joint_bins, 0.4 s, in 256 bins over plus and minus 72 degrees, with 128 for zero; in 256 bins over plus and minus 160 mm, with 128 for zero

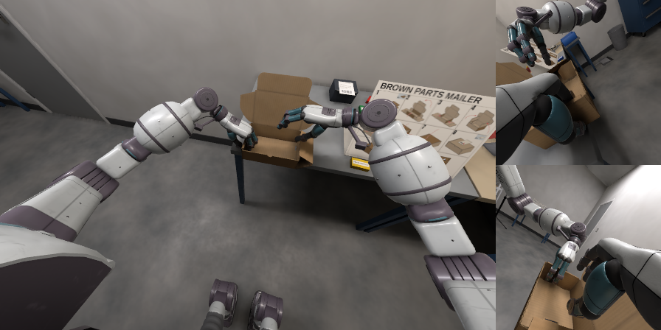R joints 58 36 -30 105 97 -62 -50, 669 -44 923, 8 51 -86, 12 85 52, 58, tips 22 24 153, 30 111 155, 6 92 154. L joints 60 42 -38 100 91 -74 -58, 648 137 806, 0 -17 -99, 2 99 -17, 3, tips 22 -48 151, 30 -72 154, 5 -72 153. Torso joints 440. Base. Camera 202 16 1381, 53 13 -84, 23 -97 0

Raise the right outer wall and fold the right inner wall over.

113 129 147 112 162 110 91 111 128 131 128 128 117 128 128 128 128 128 128 128 128 128 128 128 0 128 128 128 128 128 128 128 128 128 128 128 128 128
